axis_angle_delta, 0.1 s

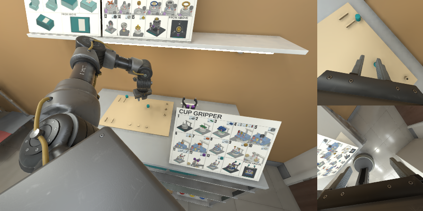R 528 -288 376, 0 0 -100, 0 -100 0, 110. L 484 578 98, 16 41 -90, 93 -37 0, 34. Base. Head 44 44. Camera 110 57 638, 52 49 -70, 69 -73 0

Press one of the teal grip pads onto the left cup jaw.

right position: 0.0 0.0 0.0
left position: -0.8 5.4 -1.3; rotation: 0.61 -0.34 -0.71 2.2
base: 0.0 0.0 0.0
